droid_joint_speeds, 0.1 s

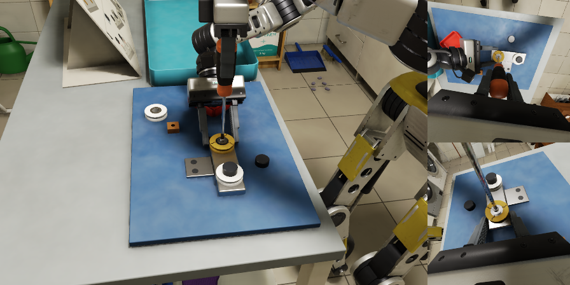R joints 33 33 -40 91 -97 63 -51, 481 -65 32, 15 76 -63, 98 -20 0, 48. L joints 93 0 -79 64 -92 101 47, 485 -46 207, 0 0 -100, 30 95 0, 29. Torso joints 439. Camera 703 488 530, -27 -71 -65, -94 33 2

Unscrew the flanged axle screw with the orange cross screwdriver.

[0.00, 0.00, 0.00, 0.00, 0.00, 0.00, 0.00, 0.66, 0.00, 0.00, 0.01, -0.01, 0.00, 0.00, 2.02, 0.83, 0.000]
